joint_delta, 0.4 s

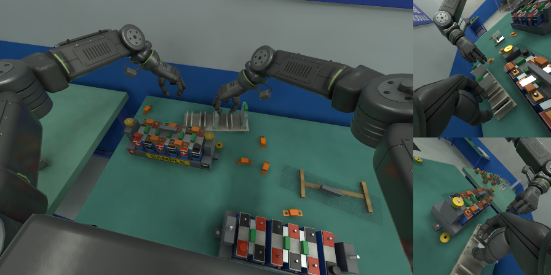R joints 88 8 -109 54 137 -57 -72, 569 44 994, -1 0 -100, -19 98 0, 23, tips 12 22 104, 20 57 105, 5 57 105, -8 34 55, -18 32 50. L joints 83 46 -91 68 122 -64 -67, 590 236 1018, 0 0 -100, -20 98 0, 23, tips 13 -22 104, 20 -57 105, 5 -57 105, -8 -34 56, -18 -33 50. Torso joints 807. Base. Head 12 55. Camera 127 17 1466, 56 12 -82, 21 -98 0

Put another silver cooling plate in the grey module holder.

R505510498521498508506501t500500500i500500500m500500500r500500500l500500500 L503508499520495508510501t500501500i500500500m500500500r500500500l500500500 B557533500 E501500
